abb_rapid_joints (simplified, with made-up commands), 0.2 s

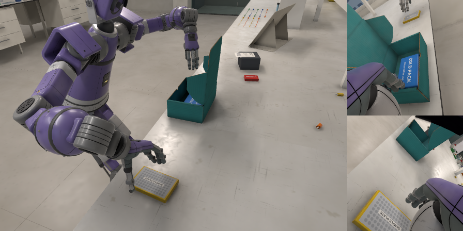R joints 71 70 -24 70 107 -92 -93, 487 -464 978, 24 -3 -97, 13 99 0, 96, tips 15 -12 123, 21 106 124, 4 106 126, -12 107 121. L joints 91 80 -48 127 105 -74 -15, 386 228 1039, -3 6 -100, -48 88 7, 96, tips 15 12 123, 21 -104 125, 4 -106 125, -13 -107 122. Torso joints 414. Base. Camera 744 -869 1479, -32 77 -55, 93 36 -2
T_ROB_R: MoveAbsJ [71.4,70.1,-24.3,70.2,106.6,-92.3,-92.9], v10, fine, tool0;
T_ROB_R: g_MoveTo 96.0;
T_ROB_R: Set_thumb [14.9,-12.2,122.7];
T_ROB_R: Set_index [21.0,105.8,124.1];
T_ROB_R: Set_middle [3.9,106.5,125.5];
T_ROB_R: Set_ring [-12.4,106.9,121.4];
T_ROB_L: MoveAbsJ [91.1,79.9,-47.6,127.4,104.9,-73.6,-14.9], v10, fine, tool0;
T_ROB_L: g_MoveTo 96.0;
T_ROB_L: Set_thumb [15.1,11.7,123.1];
T_ROB_L: Set_index [21.0,-104.2,124.7];
T_ROB_L: Set_middle [4.3,-106.0,125.3];
T_ROB_L: Set_ring [-12.7,-107.1,121.9];
Set_torso [413.6];
Set_base [0.0,0.0,0.0];

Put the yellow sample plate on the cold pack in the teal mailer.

T_ROB_R: MoveAbsJ [69.5,70.5,-24.0,72.0,107.1,-90.7,-92.3], v40, fine, tool0;
T_ROB_R: Set_thumb [14.9,-12.6,123.5];
T_ROB_R: Set_index [20.9,106.0,124.5];
T_ROB_R: Set_middle [4.0,105.9,125.4];
T_ROB_L: Set_thumb [15.0,12.0,123.4];
T_ROB_L: Set_index [21.1,-105.0,124.5];
T_ROB_L: Set_middle [4.3,-105.5,125.2];
